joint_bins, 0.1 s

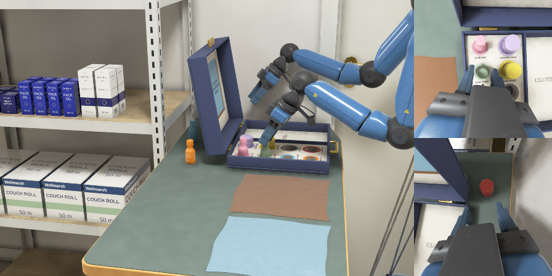R joints 4 28 79 20 -74 -32, 717 -188 114, 55 29 -79, 47 -89 0, 58. L joints -6 1 116 -3 -87 6, 531 183 94, 50 0 -87, 1 -100 0, 40. Torso joints 717. Base. Camera 1 1694 661, 42 -85 -33, -90 -43 -2

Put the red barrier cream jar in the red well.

128 129 125 128 130 128 157 128 128 134 128 122 128 108 128 128 128 128
